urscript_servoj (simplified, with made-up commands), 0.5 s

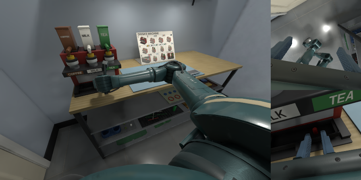R joints 84 36 -90 108 -158 89 89, 597 -169 72, 85 -26 -47, -28 -96 4, 25. L joints 147 79 -116 109 -69 114 -108, 339 400 192, 0 -1 -100, 64 -76 1, 110. Torso joints 232. Base. Head -34 38. Camera 101 -48 373, 65 -44 -61, -56 -83 0
right: servoj([1.4746, 0.6258, -1.5787, 1.8859, -2.7509, 1.5451, 1.5579])
right: rq_move(198)
left: servoj([2.5614, 1.3703, -2.0239, 1.8958, -1.2081, 1.9958, -1.8779])
left: rq_move(0)
set_torso([0.232])
set_base([0.000, 0.000, 0.0000])
set_head([-0.5928, 0.6626])

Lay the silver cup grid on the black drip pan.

right: servoj([1.4732, 0.6677, -1.5699, 1.9197, -2.7458, 1.6012, 1.5788])
right: rq_move(105)
left: servoj([2.5623, 1.3693, -2.0231, 1.8958, -1.2067, 1.9968, -1.8765])
set_head([-0.5908, 0.6622])
